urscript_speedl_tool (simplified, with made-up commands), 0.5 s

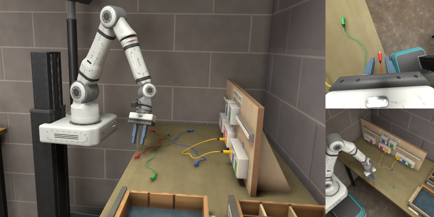R -97 403 1206, -15 91 -40, -93 1 36, 29. Base. Camera 476, 0 21 98, 100 -2 0

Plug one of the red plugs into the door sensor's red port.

speedl(in_tool([-0.002, 0.000, 0.011, 0.00, 0.00, 0.01]), a=5)
rq_move(187)
set_base([0.000, 0.000, 0.000])
